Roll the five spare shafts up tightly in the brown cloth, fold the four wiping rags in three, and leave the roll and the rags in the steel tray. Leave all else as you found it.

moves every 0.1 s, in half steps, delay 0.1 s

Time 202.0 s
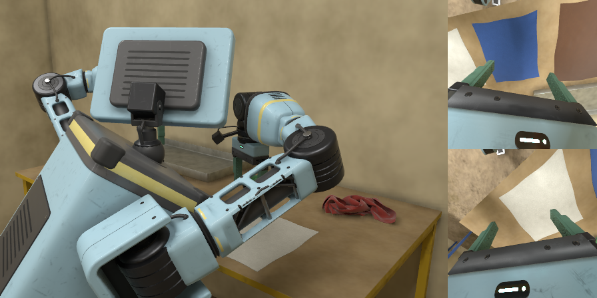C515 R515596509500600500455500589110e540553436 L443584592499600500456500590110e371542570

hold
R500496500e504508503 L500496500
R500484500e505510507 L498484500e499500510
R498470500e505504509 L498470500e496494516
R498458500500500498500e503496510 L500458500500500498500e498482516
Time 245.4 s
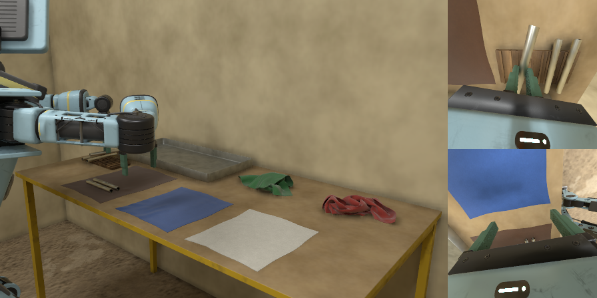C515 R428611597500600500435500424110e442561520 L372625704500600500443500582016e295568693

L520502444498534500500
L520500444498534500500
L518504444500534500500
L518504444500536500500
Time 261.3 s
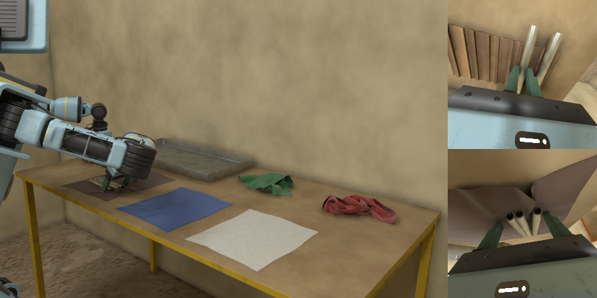C515 R396639632456582538434500425086e438584536 L360636723500600500424500565016e289572695

hold
R498504498500500498508
hold
hold
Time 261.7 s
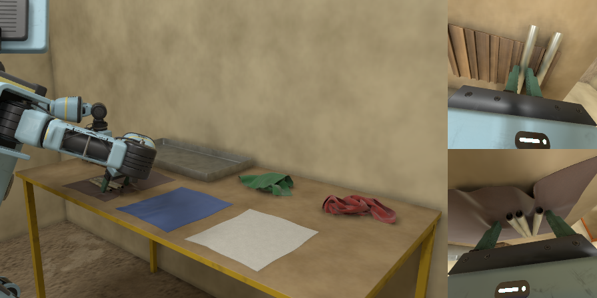C515 R396639632457582538434500425094e438584536 L360636723500600500424500565016e289572695

R500504500
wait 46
R500504498500498500507
hold
R500504500
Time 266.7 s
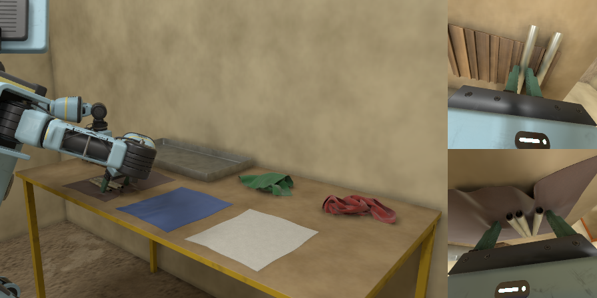C515 R396639632456582537435500424101e438584536 L360636723500600500424500565016e289572695

hold
R500504500500500498503
hold
hold
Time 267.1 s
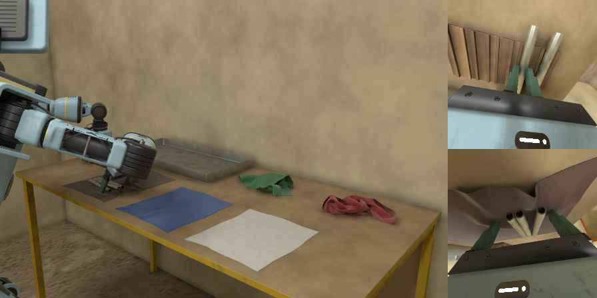C515 R396639632456582537435500424104e438584537 L360636723500600500424500565016e289572695

R500504498500500500500
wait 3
R498502500
hold
R500498500
R500496498500500500492
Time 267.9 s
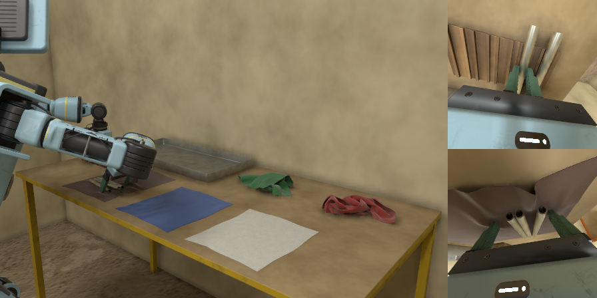C515 R396639632456582537435500424104e438584537 L360636723500600500424500565016e289572695

R500496500
R500498500
R500498500500500500503
R500500500500500500497
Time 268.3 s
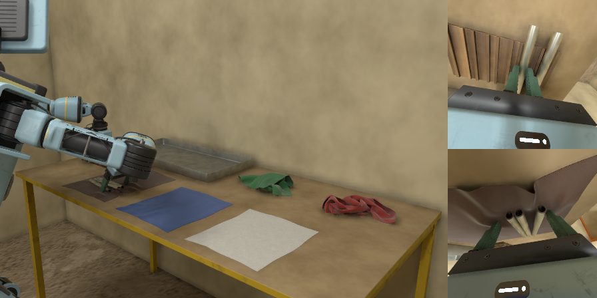C515 R396639632456582537435500424096e438584536 L360636723500600500424500565016e289572695

R500500500
hold
hold
R500500500500500500494
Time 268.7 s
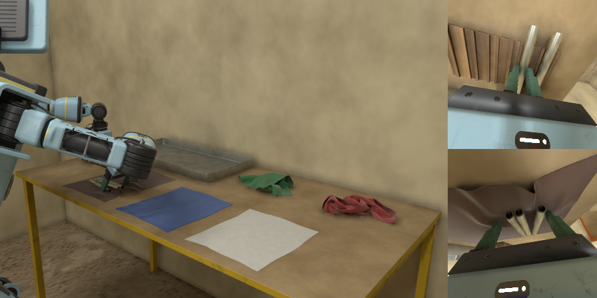C515 R396639632456582538435500424093e438584536 L360636723500600500424500565016e289572695

hold
R500500500500500500494
hold
R500500500500500500494
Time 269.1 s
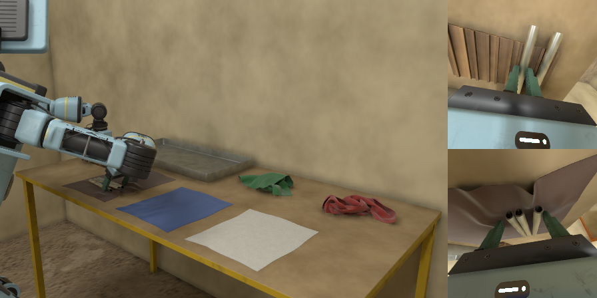C515 R396639632456582537435500424081e438584536 L360636723500600500424500565016e289572695

hold
R500500500500500500494
hold
R500500500500500500494
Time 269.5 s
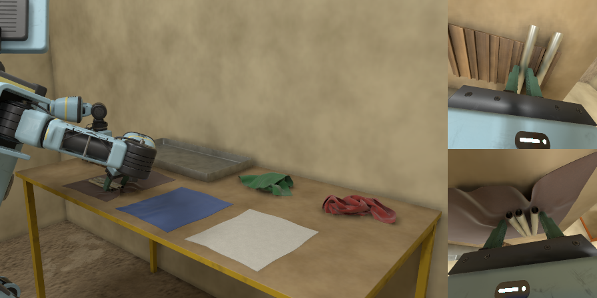C515 R396639632456582537435500424069e438584536 L360636723500600500424500565016e289572695

hold
R500500500500500500494
hold
R500500500500500500494
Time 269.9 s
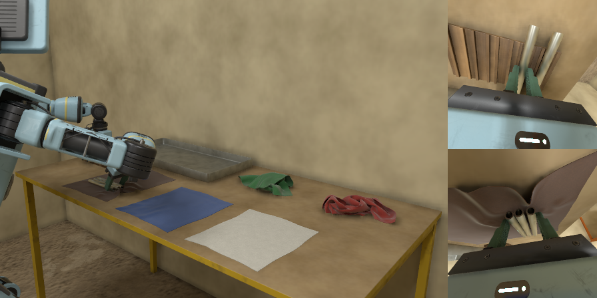C515 R396639632456582537435500424057e438584536 L360636723500600500424500565016e289572695

hold
R500500500500500500497
hold
hold
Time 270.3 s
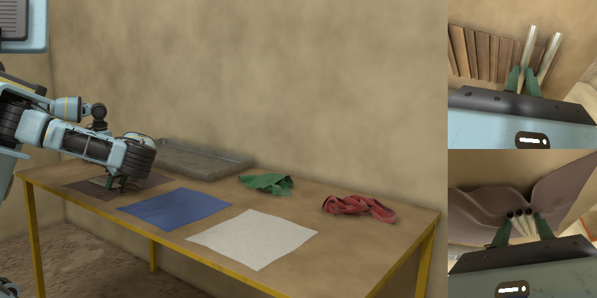C515 R396639632456582537435500424049e438584536 L360636723500600500424500565016e289572695

hold
L500494500
L500486498
L500472498
L501462496
L502458488500504500500
